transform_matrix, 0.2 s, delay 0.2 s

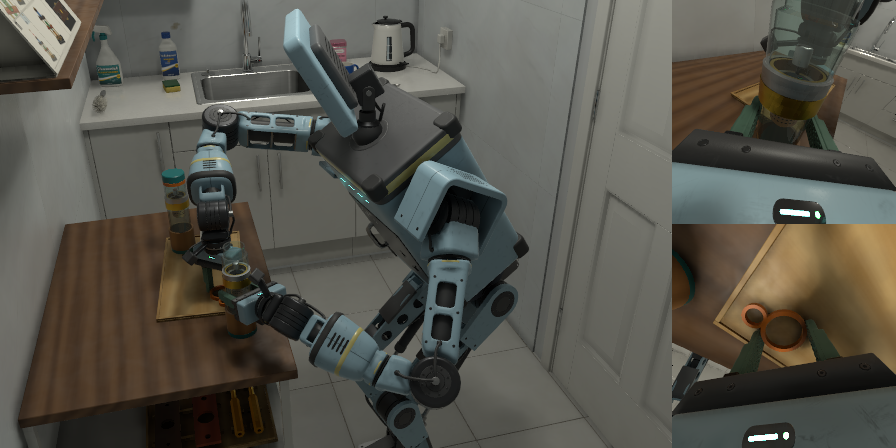R 489 -109 23, 1 0 -100, 66 -75 1, 59. L 486 33 107, 29 -94 -15, -96 -29 -1, 58. Base. Camera 776 1268 939, -35 -81 -47, -91 41 -2
right matrix: 0.754 0.657 0.007 0.489 0.657 -0.754 0.000 -0.109 0.005 0.005 -1.000 0.023; gripper: 0.059
left matrix: 0.040 -0.956 0.292 0.486 -0.149 -0.294 -0.944 0.033 0.988 -0.006 -0.154 0.107; gripper: 0.058
base: 0.000 0.000 0.000

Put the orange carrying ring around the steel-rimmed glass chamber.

right matrix: 0.255 0.967 0.000 0.489 0.967 -0.255 0.001 -0.106 0.001 -0.001 -1.000 0.089; gripper: 0.050
left matrix: 0.037 -0.956 0.290 0.486 -0.158 -0.292 -0.943 0.031 0.987 -0.011 -0.162 0.102; gripper: 0.047
